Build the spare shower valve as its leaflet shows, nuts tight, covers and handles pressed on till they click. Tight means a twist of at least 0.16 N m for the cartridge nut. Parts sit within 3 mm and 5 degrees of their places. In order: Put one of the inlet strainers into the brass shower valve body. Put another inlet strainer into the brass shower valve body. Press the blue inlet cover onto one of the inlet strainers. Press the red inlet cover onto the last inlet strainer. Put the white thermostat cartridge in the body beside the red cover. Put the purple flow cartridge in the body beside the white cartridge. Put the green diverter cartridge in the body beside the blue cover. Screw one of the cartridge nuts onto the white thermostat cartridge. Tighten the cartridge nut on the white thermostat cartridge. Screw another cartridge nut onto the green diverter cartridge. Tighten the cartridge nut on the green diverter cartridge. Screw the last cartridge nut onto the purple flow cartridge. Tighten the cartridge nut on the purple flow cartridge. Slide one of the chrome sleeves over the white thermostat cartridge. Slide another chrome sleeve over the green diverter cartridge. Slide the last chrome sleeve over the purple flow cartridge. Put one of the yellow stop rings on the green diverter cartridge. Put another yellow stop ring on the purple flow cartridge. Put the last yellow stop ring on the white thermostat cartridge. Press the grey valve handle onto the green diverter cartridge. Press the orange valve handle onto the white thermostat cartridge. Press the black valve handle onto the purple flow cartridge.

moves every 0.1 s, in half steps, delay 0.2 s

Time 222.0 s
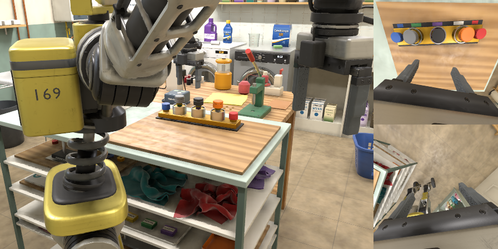C521 R552548378500600500532500405110e506487323 L501579566500600501575500433080e430531556

L478496468
L486504480
hold
hold
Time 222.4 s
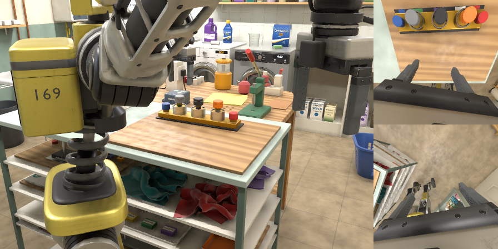C521 R552548378500600500532500405110e506487323 L494574556500600500575500433080e422529554

hold
hold
hold
hold
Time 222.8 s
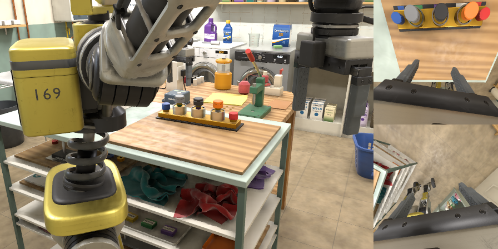C521 R553548378500600500532500405110e506487323 L493575555500600500575500433080e422529554

hold
hold
hold
hold
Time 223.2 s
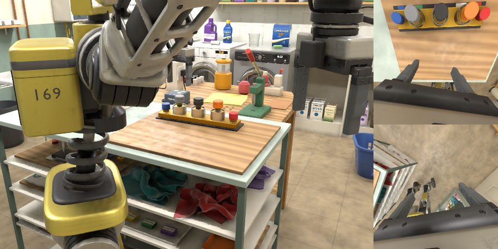C521 R553548378500600500532500405110e506487323 L493575555500600500575500433080e422529554

hold
hold
hold
hold
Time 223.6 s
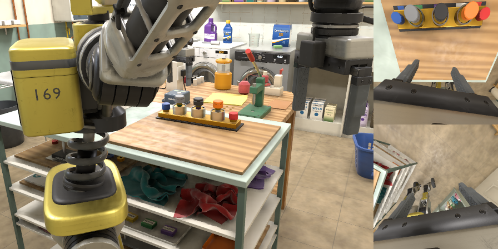C521 R553548378500600500532500405110e506487323 L493575555500600500575500433080e422529554

done
